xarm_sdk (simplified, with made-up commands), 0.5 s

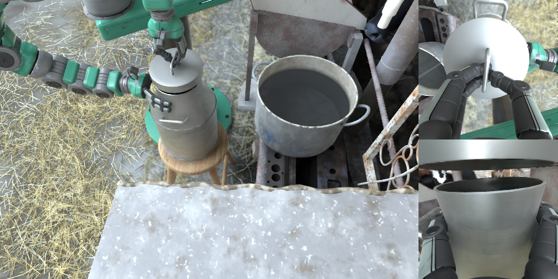R 434 -127 750, 53 85 0, 85 -53 -1, 126, tips 0 -74 145, 12 79 143, -12 86 138. L 444 -112 865, 0 0 -100, -53 -85 0, 0, tips 0 0 142, 12 -2 144, -12 -2 144. Camera 1099 -249 1435, -52 17 -84, 41 91 -7
right.set_servo_cartesian([433.9, -126.7, 750.3, -100.4, -89.6, -21.5])
right.set_gripper_position(850)
right.move_thumb(0.0, -74.3, 145.0)
right.move_index(11.5, 79.4, 143.2)
right.move_middle(-11.5, 85.7, 138.4)
left.set_servo_cartesian([444.3, -112.4, 864.8, -180.0, -0.2, -31.7])
left.set_gripper_position(0)
left.move_thumb(0.0, 0.5, 141.9)
left.move_index(11.5, -2.1, 144.4)
left.move_middle(-11.5, -2.1, 144.1)

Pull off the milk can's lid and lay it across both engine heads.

right.set_servo_cartesian([432.9, -125.2, 750.2, -65.7, -89.9, -55.9])
right.set_gripper_position(840)
right.move_thumb(0.0, -50.9, 150.7)
right.move_index(11.5, 53.2, 151.3)
right.move_middle(-11.5, 68.6, 145.4)
left.set_servo_cartesian([444.2, -112.4, 893.2, -180.0, -0.1, -31.7])
left.move_thumb(0.0, -19.1, 128.4)
left.move_index(11.5, 15.2, 134.3)
left.move_middle(-11.5, 14.9, 134.2)
